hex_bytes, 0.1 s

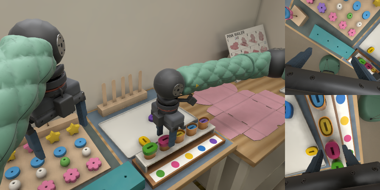R 73 503 523, 0 100 0, 54 0 -84, 54. L -182 327 349, 0 100 0, 53 0 85, 110. Camera 601, -1 54 84, 100 1 0

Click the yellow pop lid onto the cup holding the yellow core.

8018007A6800800800835800800800800800800000
